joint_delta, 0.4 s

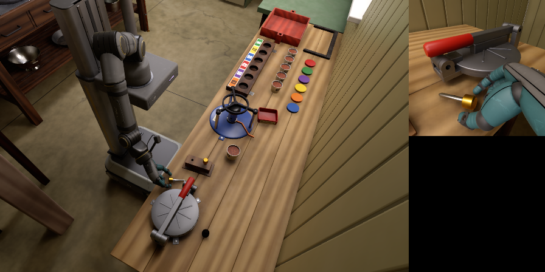R joints 67 47 10 108 -60 -32 80, 434 -346 14, 59 33 -73, 49 -87 0, 22, tips 13 16 104, 13 63 105, 5 37 62. Torso joints 589. Base. Camera 690 -690 908, -21 54 -82, 90 44 6

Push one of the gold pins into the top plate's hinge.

R498499500501505501498495t500504500i500496500m500500500 B500500500
